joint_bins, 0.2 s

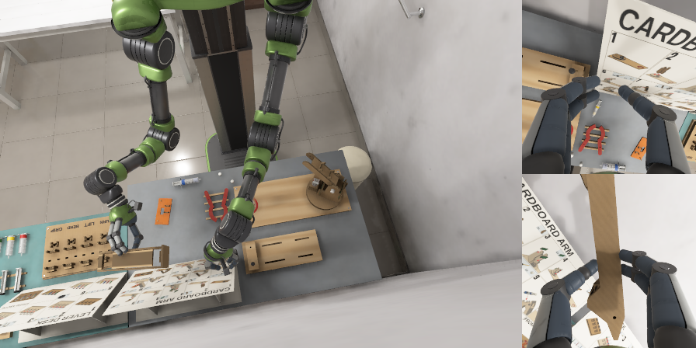R joints 34 16 114 47 -90 -12, 660 -403 1171, 99 13 8, -2 -42 91, 25, tips 0 -21 144, 12 21 147, -12 20 146. L joints -26 51 57 28 -71 118, 749 -138 1033, 30 -1 -95, 14 -99 5, 26, tips 0 22 145, 12 -21 147, -12 -21 147. Torso joints 637. Base. Camera 860 -17 2096, -36 6 -93, 20 98 -1

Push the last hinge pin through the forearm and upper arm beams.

128 128 128 128 128 128 21 128 128 128 128 128 128 128 128 128 128 128 128 128 128 128 53 128 128 128 128 128 128 128 128 128 128 130 123 122
